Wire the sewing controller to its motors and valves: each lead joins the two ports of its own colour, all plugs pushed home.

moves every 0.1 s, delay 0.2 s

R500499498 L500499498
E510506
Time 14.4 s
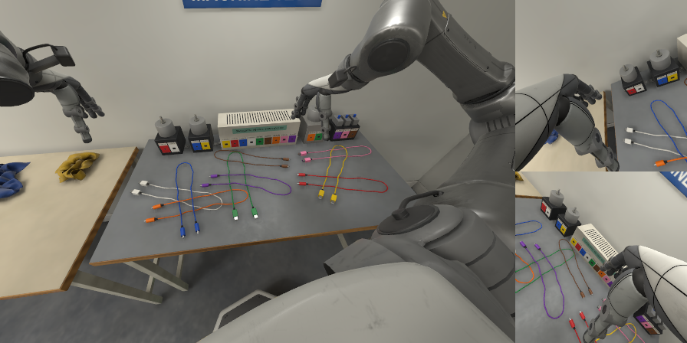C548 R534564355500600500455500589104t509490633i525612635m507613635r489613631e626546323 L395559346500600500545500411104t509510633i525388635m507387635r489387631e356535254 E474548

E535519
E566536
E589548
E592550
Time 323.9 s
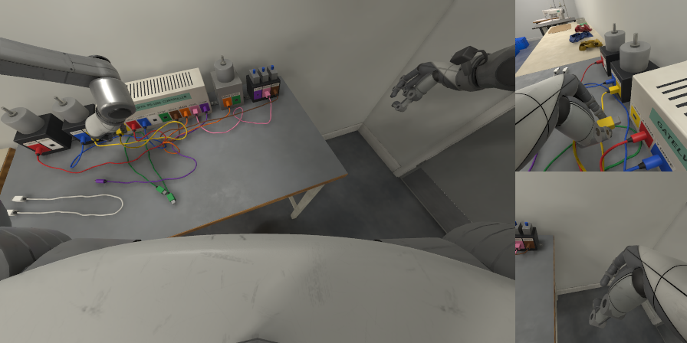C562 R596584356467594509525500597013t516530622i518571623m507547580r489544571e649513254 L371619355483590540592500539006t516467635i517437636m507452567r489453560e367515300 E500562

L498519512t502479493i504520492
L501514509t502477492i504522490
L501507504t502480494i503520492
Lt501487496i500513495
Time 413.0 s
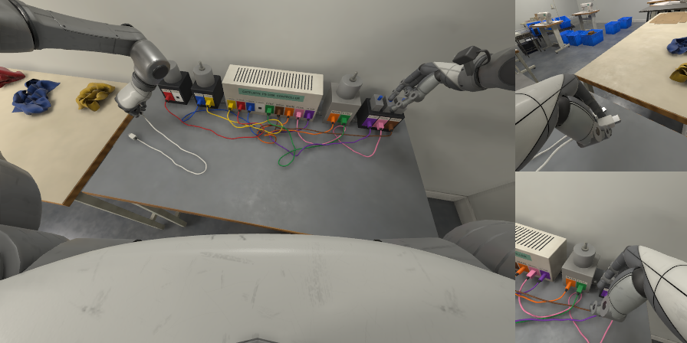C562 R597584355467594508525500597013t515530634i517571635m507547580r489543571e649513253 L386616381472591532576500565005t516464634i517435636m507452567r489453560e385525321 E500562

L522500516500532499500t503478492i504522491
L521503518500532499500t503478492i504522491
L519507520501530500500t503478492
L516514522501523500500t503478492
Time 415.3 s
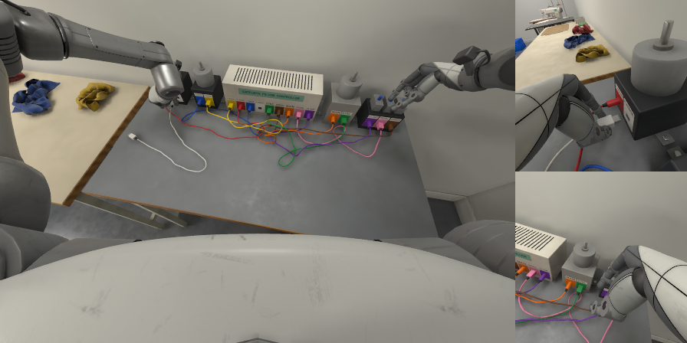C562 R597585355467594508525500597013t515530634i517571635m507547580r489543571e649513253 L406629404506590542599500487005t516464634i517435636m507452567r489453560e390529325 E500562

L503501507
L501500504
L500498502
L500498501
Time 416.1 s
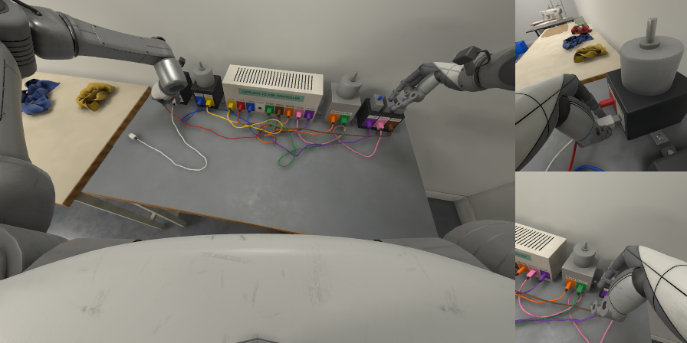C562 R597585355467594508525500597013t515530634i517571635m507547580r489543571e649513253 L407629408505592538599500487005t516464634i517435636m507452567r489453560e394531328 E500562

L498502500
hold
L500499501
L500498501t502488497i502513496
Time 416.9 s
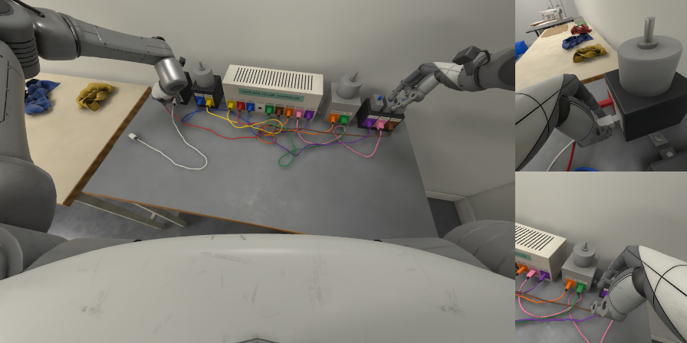C562 R597585355467594508525500597013t515530634i517571635m507547580r489543571e649513253 L407630409505592538599500487005t516465634i517436636m507452567r489453560e394532328 E500562

Lt503475491i504524490m500500501r500501501
L500500500t506461481i508536480
L500500501t507456476i508543473
L501499503t507456476i506544472
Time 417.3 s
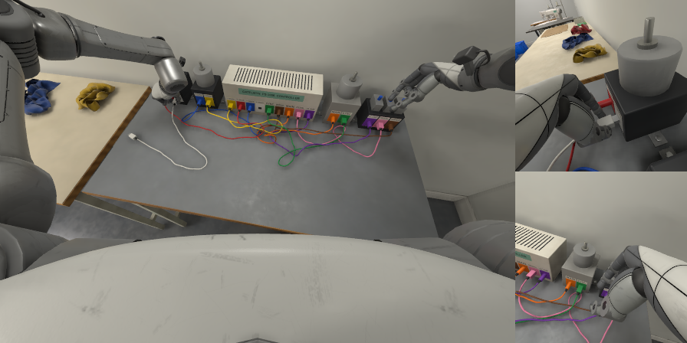C562 R597585355467594508525500597013t515530634i517571635m507547580r489543571e649513253 L407630409505592538599500487004t516464634i518436635m507452567r489453560e394532328 E500562

L500499505t507456475
L500499507t507456475
L500499509t507456475
L500499509t507457476r500500499
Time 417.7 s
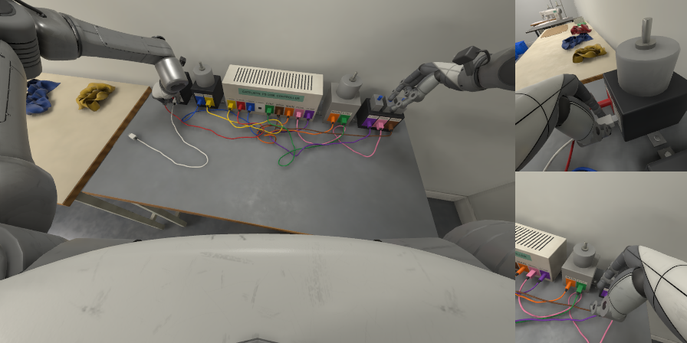C562 R597585355467594509525500597013t515530634i517571635m507547580r489543571e648513254 L407630410505593538599500487003t516463634i517436635m507452568r489454561e394532329 E500562

L500499510t507457476
L499501509t506456475
L498502506t506456475
L497504506t506456475
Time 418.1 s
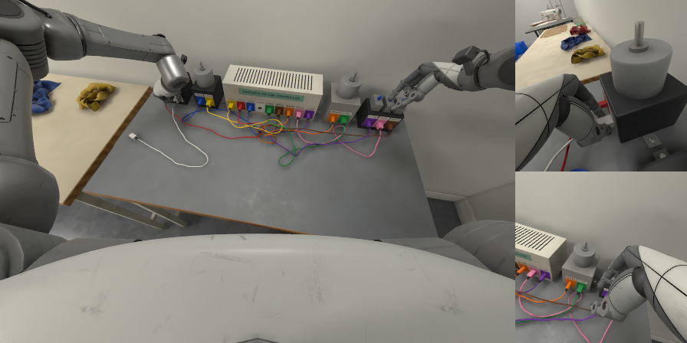C562 R597584356467594509525500597013t515530634i517571635m507547580r489543571e649513254 L407630412504593537599500487003t516462634i517435635m507452568r489454560e396533330 E500562

L497505506t506456475
L497503503t506456475
L498501500t506456475
L498500499t506456475
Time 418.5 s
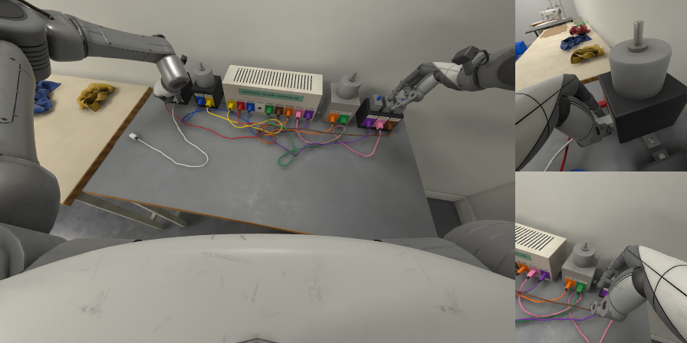C562 R596584356467594509525500597013t515530634i517571635m507547580r489543571e648513255 L407630413505593537599500487003t516463634i517436635m507452568r489454560e396534331 E500562

L498500499t506457476
L498500499t506457476
Lt506457476
Lt506457475
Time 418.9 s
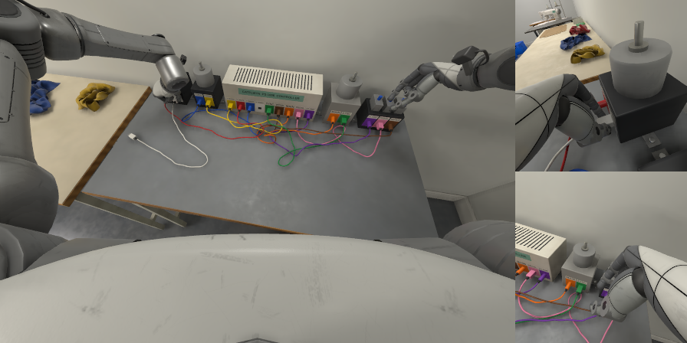C562 R596585356467594508525500597013t515530634i517571635m507547580r489543571e648513254 L407630411505593538599500487003t517462634i517435635m507452568r489454560e395533329 E500562

Lt506457475
Lt504466484i507536482
Lt501488496i502513496
Lt500501500i500499500
L498500499
Li500499500
Lt500499500i500499500
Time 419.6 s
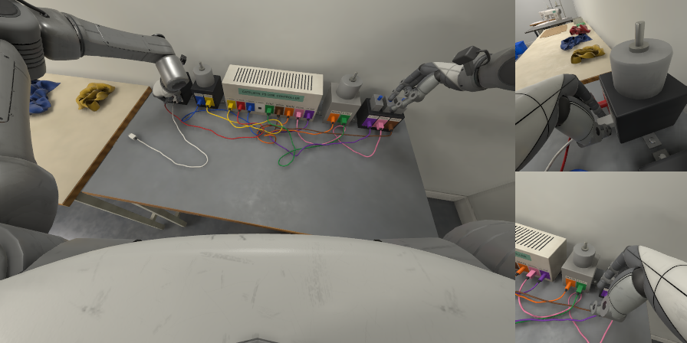C562 R597585355467594508525500597013t515530634i517571635m507547580r489543571e649513253 L407629411505592538599500487005t516464634i517435636m507452568r489454560e395532329 E500562

Lt500501500i500497500
Lt499505500i499494500m500500502r500501503
Lt499506500i499495500m500503505r500503506
Li499498500m500501507r500503507
Lt500501500m500500504r500502507
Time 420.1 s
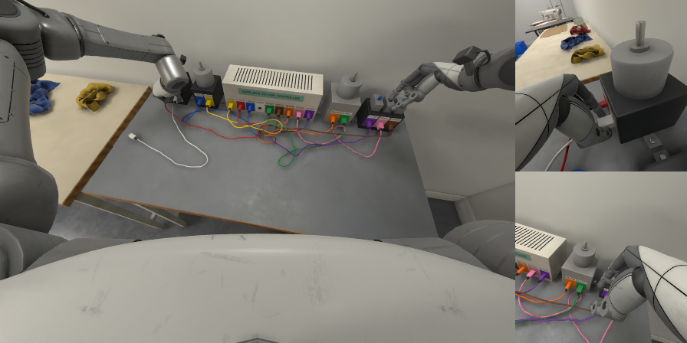C562 R597585355467594508525500597013t515530634i517571635m507547580r489543571e649513253 L407630411505592538599500487010t516467634i517431636m507452569r489454560e395533329 E500562

Lm500500503r500500505
Lm500500502r500499504
hold
L499498498m499500502r500500501
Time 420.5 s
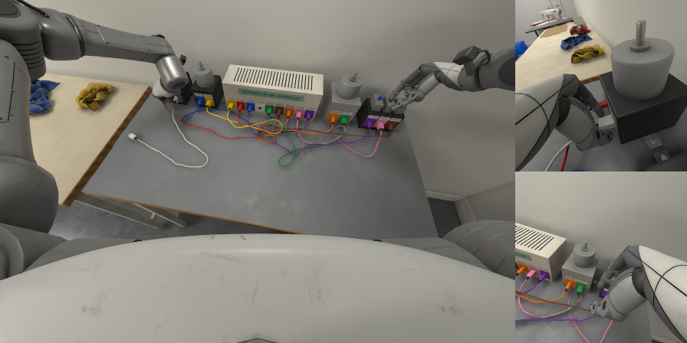C562 R597585355467594508525500597013t515530634i517571635m507547580r489543571e649513253 L407630411505592538599500487014t515471634i516428636m507453574r489457569e395533329 E500562

L499497497m499500502
L498495495m500500502
L498490490m500500503
L498485486
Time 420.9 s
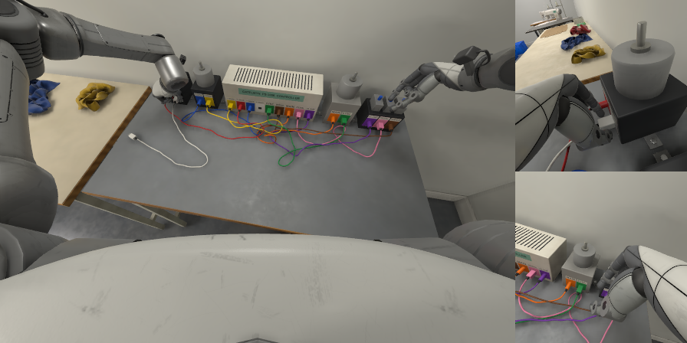C562 R597585355467594508525500597013t515530634i517571635m507547580r489543571e649513253 L407629411505592538599500487013t515470634i516428636m507454577r489456571e395532328 E500562

L497481482m500499502
L497480479e491481491
L497481481
L497485485
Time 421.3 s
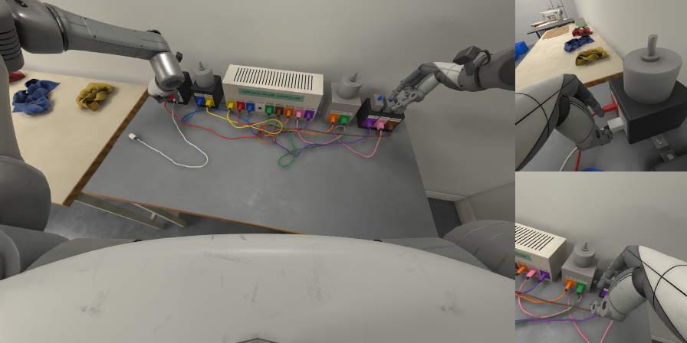C562 R597585355467594508525500597013t515530634i517571635m507547580r489543571e649513253 L406624406505592538599501487013t515470634i516428636m507454579r489457571e391527325 E500562

L498491491
hold
hold
hold
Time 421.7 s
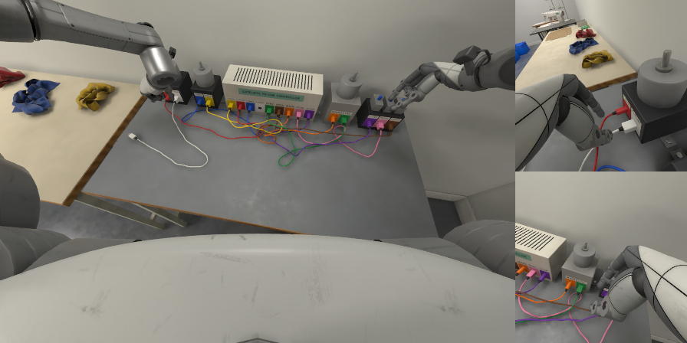C562 R597584355467594508525500597013t515530634i517571635m507547580r489543571e649513253 L405618400505592538599500487014t515470634i516428636m507453580r489457571e388520322 E500562

hold
L494494486
L488489473500498500500
L481489463500490500500
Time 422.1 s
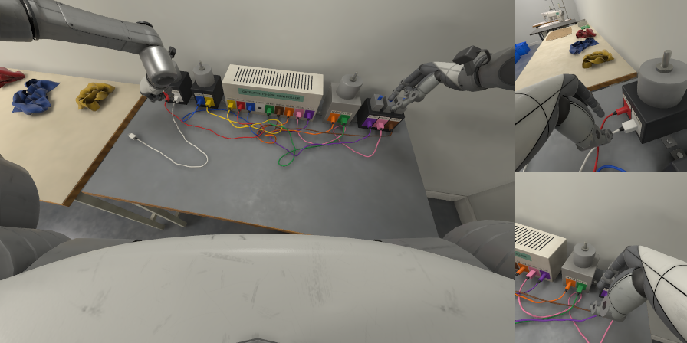C562 R597584355467594508525500597013t515530634i517571635m507547580r489543571e649513253 L405618400505592538599500487014t515470634i516428636m507453580r489457571e388520322 E500562

L478492460501481499500
L477497461501474499500
L476501465501470500500
L477504468500469501500
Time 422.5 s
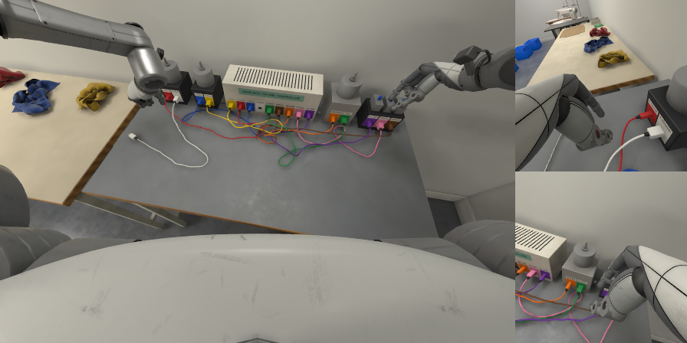C562 R597584355467594509525500597013t515530634i517571635m507547580r489543571e649513253 L399614387500592539600500500014t515470634i516428636m507453580r489457571e381516315 E500562

L478506471500469501500e501509504
L479509472501469501500e501510504
L479511474501470501500
L480513476500473500500
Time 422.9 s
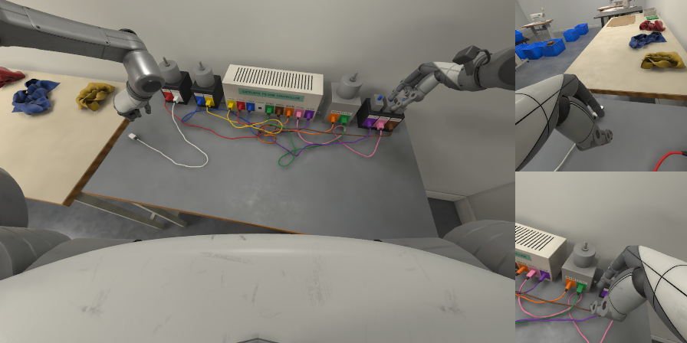C562 R597585355467594508525500597013t515530634i517571635m507547580r489543571e649513253 L389615373483591537591500542014t515470634i516428636m507453580r489457571e379518314 E500562

L482515479500477500500
L486515482500485500500
L489513486500492501500
L494507492
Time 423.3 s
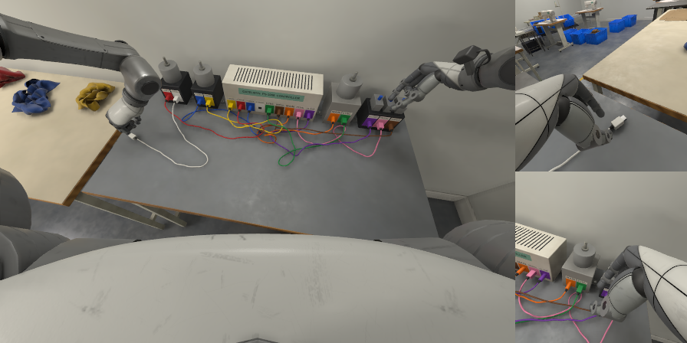C562 R597584355467594508525500597013t515530634i517571635m507547580r489543571e649513253 L380620363470591529568500573014t515470634i516428636m507453580r489457571e377523314 E500562

L498502497
hold
hold
hold
L491510506500493499500
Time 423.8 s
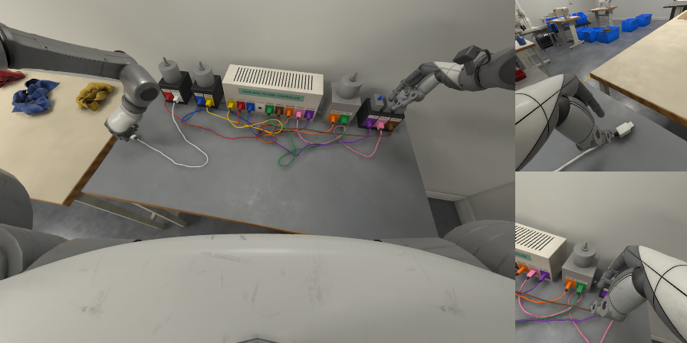C562 R597584355467594508525500597013t515530634i517571635m507547580r489543571e649513253 L378624360467591526563500578014t515470634i516428636m507453580r489457571e376526313 E500562

L483520513500486499500
L483528513500487500500
L488527508
L493523503501498500500
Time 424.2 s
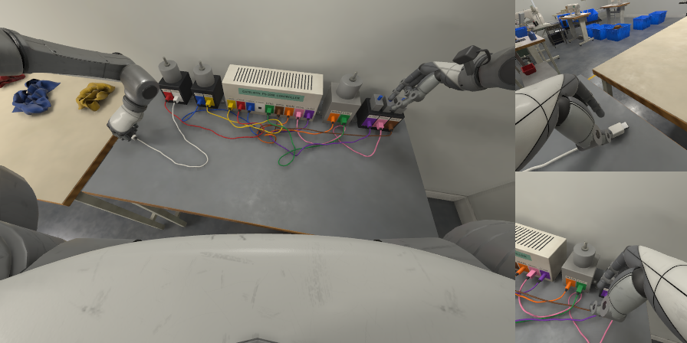C562 R597584355467594509525500597013t515530634i517571635m507547580r489543571e649513253 L373629363464591522553500585014t515470634i516428636m507453580r489457571e377530316 E500562

L498516500
L499508499
hold
hold
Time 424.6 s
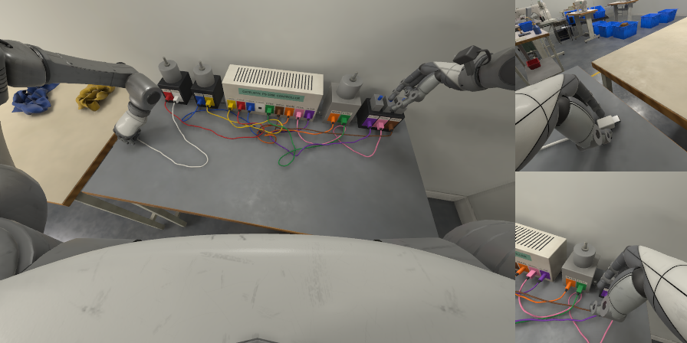C562 R597584355467594509525500597013t515530634i517571635m507547580r489543571e649513253 L371637365463590521549499587013t515469634i516428636m507453580r489457571e379538318 E500562

Li500501500
Li500502500
Lt500497501i500505500
hold
Li500506500
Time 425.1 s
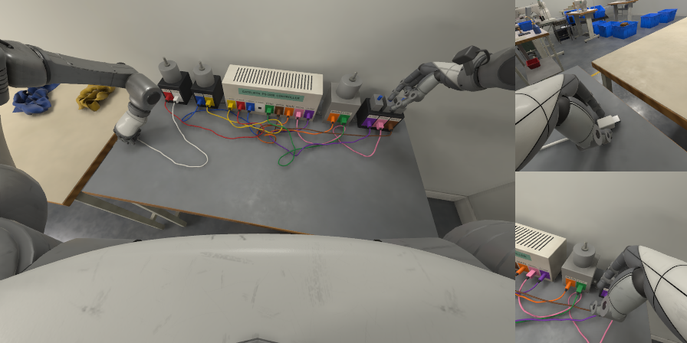C562 R597585356467594508525500597013t515530634i517571635m507547580r489543571e648513254 L371637365463590522549499587013t515469634i516428636m507453580r489457571e379538319 E500562

L499506498t501495500i501506500
Lt501495500i501506500
Lt501494500i501507500
Lt501494498i501506498
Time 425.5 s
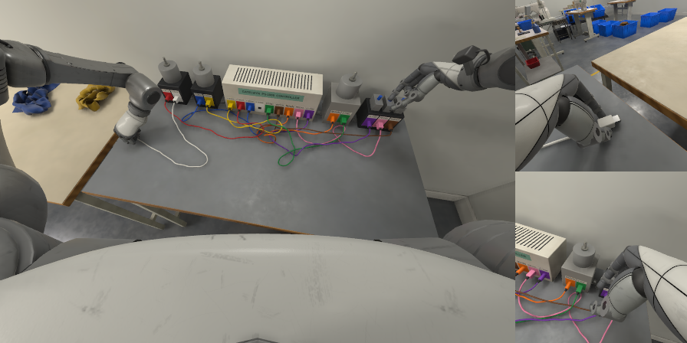C562 R596585356467594508525500597013t515530634i517571635m507547580r489543571e648513254 L371637366463590522549499587008t516467635i517434636m507453580r489457571e379538319 E500562

Lt501486495i502514494m500500497r500500498
Lt503477491i504522490r500500497
Lt503476492i504522491m500500496r500500497
Lt502476492m500500497r500500497
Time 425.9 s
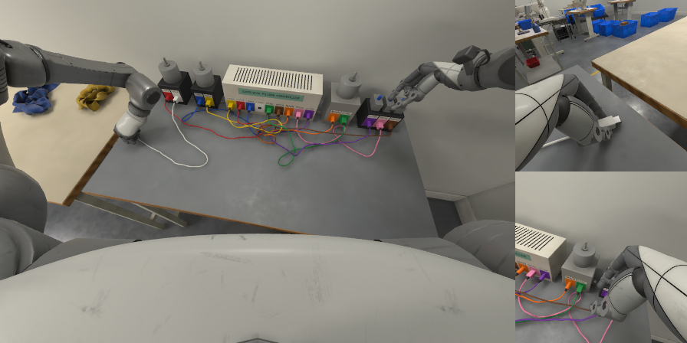C562 R596584356467594508525500597013t515530634i517571635m507547580r489543571e648513254 L371637366464590522549498587006t516467635i517437636m507453580r489457571e379538319 E500562

Lt502476492m500500497r500500497
Lt503476492i499520491m500500497r500500497
Lt503476492m500500497r500500497
L498505497
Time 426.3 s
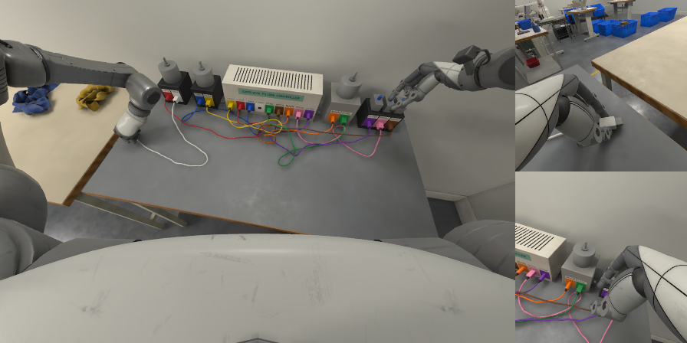C562 R596584355467594508525500597013t515530634i517571635m507547580r489543571e648513254 L371637366464590522549498587004t516466634i522438636m507453575r489456567e379538318 E500562

L498504497t504476492m500500497r500499497
L498499497
L498492497t504476492i504519492m500500497r500499498
L499480498t504475492m500499497r500499498
